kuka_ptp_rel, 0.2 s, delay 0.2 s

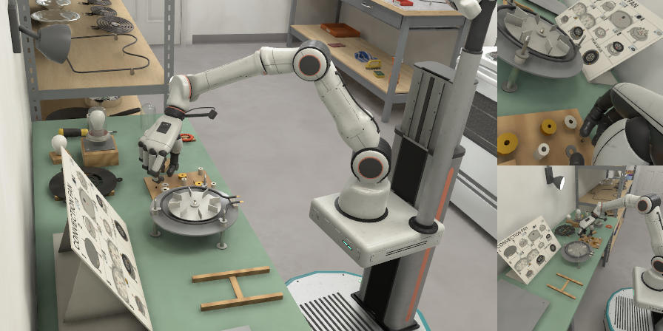R joints 42 32 85 25 74 -121, 617 -293 28, 4 4 -100, 79 61 6, 14, tips 24 41 155, 25 92 156, 9 62 105, -14 57 94, -31 55 84. Torso joints 385. Base. Camera 1146 1112 919, -44 -76 -48, -88 47 8

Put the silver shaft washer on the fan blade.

PTP_REL {A1 0.06, A2 0.57, A3 0.01, A4 0.11, A5 -0.04, A6 -0.83}
GRIP(13.9)
